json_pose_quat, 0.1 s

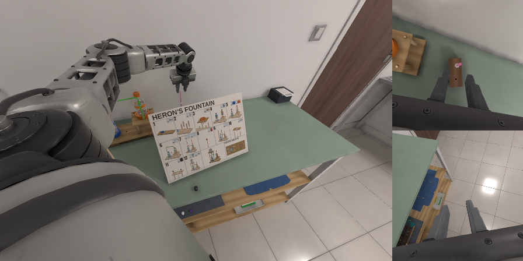R 430 -320 386, 57 0 -82, 0 -100 0, 31. L 523 592 229, 15 39 -91, 93 -36 -1, 30. Base. Head 45 43. Camera 98 58 575, 51 51 -69, 71 -71 0
{"right": {"position": [0.430, -0.320, 0.386], "rotation": [0.001, -0.953, 0.000, -0.301], "gripper": 0.031}, "left": {"position": [0.523, 0.592, 0.229], "rotation": [0.121, -0.807, -0.551, -0.173], "gripper": 0.030}, "base": [0.000, 0.000, 0.000], "head": [0.785, 0.758]}

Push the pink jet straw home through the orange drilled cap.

{"left": {"position": [0.525, 0.597, 0.217], "rotation": [0.121, -0.808, -0.551, -0.173]}, "head": [0.783, 0.758]}
